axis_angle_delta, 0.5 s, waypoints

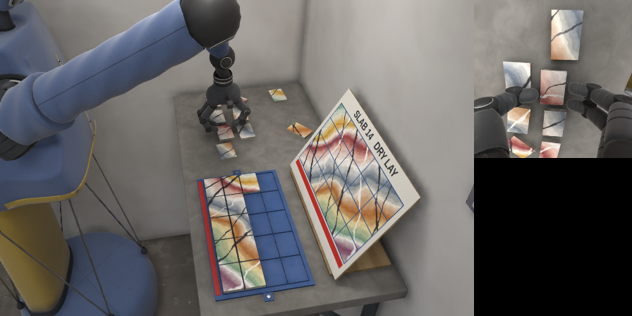R 602 76 870, 0 0 -100, -99 -14 0, 48, tips 0 -36 158, 15 35 161, -15 35 160. Base. Camera 539 -1137 1810, 6 74 -66, 100 -10 -1

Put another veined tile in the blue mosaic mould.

position: 0.0 0.1 -2.2; rotation: 0.04 -0.42 -0.91 0.7; gripper: 4.8; thumb: 0.0 0.0 0.0; index: 0.0 0.1 0.0; middle: 0.0 0.0 0.0
base: 0.0 0.0 0.0
